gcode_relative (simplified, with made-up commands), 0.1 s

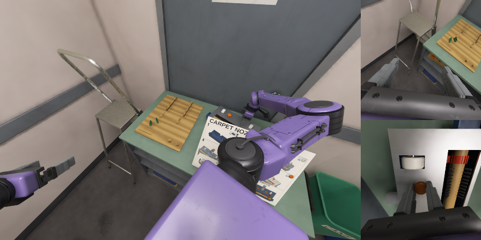R 126 -748 72, 0 0 -100, -13 99 0, 26. L 503 100 327, 57 -48 -67, -65 -76 0, 94. Base. Head -49 49. Camera 101 -58 708, 43 -49 -75, -75 -66 0

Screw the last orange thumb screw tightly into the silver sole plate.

T1 G91 G1 X0.0 Y0.0 Z0.0 A0.0 B0.0 C0.0 S0.2
